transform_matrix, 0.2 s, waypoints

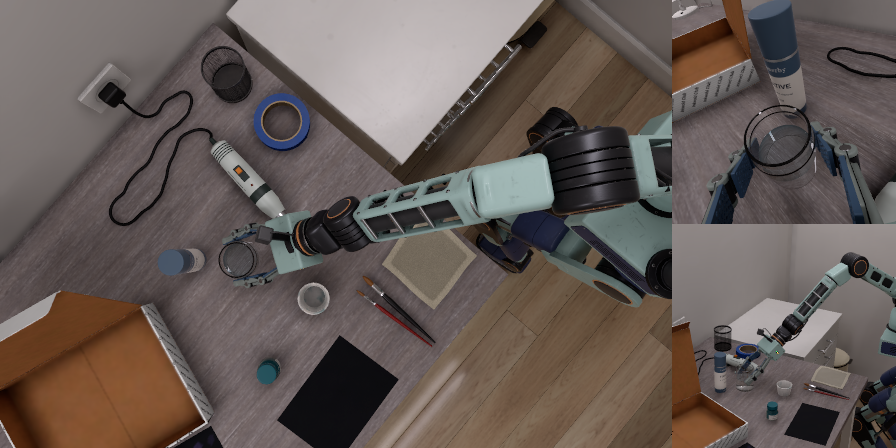R 527 625 56, 42 65 -63, 83 -55 -1, 70. Camera 408 487 1047, 2 -3 -100, -76 -65 1
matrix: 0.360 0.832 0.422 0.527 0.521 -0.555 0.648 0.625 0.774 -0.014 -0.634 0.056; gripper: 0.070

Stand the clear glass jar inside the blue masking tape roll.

matrix: 0.369 0.822 0.433 0.528 0.515 -0.569 0.641 0.624 0.774 -0.014 -0.634 0.068; gripper: 0.052
